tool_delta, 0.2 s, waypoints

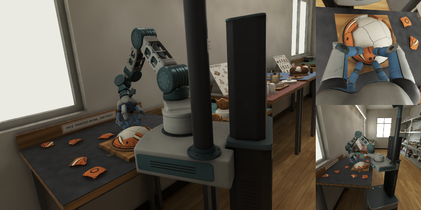R -160 308 982, 16 74 -66, -96 28 8, 41, tips 0 -32 156, 29 0 156, 0 28 155, -36 0 158. Base. Camera 371, -2 22 98, 99 11 0

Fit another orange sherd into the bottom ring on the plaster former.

R500500499500500500545t500478501i526500502m500526502r482500500 B500500500
